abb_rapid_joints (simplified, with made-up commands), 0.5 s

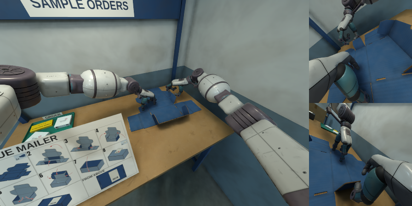R joints 96 20 -53 39 105 -69 -72, 965 -111 62, 7 28 -96, 25 92 29, 20, tips 34 32 130, 25 91 135, 8 54 93. L joints 119 36 -112 85 93 -32 -1, 837 81 22, 0 0 -100, -66 75 0, 61, tips 22 -4 154, 22 -116 154, 8 -54 93. Torso joints 425. Base. Head 3 40. Camera 219 4 568, 77 4 -64, 5 -100 0
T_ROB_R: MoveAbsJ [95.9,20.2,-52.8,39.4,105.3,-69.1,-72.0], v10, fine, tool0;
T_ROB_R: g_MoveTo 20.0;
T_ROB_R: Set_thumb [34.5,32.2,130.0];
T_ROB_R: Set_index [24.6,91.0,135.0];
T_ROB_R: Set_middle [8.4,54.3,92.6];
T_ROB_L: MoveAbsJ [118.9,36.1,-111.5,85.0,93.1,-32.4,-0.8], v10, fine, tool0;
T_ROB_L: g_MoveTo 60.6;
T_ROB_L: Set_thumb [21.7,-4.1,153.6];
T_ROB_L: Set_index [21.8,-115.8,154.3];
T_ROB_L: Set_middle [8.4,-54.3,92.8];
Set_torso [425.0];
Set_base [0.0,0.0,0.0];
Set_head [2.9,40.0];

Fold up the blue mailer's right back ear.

T_ROB_R: MoveAbsJ [99.7,16.9,-63.9,42.7,96.9,-71.3,-63.2], v150, fine, tool0;
T_ROB_R: g_MoveTo 29.8;
T_ROB_R: Set_thumb [30.9,22.3,136.0];
T_ROB_R: Set_index [24.2,90.8,134.9];
T_ROB_R: Set_middle [8.4,54.3,92.7];
T_ROB_L: MoveAbsJ [117.2,36.0,-111.7,84.4,92.2,-29.7,-1.2], v20, fine, tool0;
T_ROB_L: g_MoveTo 46.3;
T_ROB_L: Set_thumb [24.9,-18.8,153.6];
T_ROB_L: Set_index [22.2,-116.3,154.5];
T_ROB_L: Set_middle [8.4,-54.4,92.9];
Set_base [0.1,-0.2,-0.1];
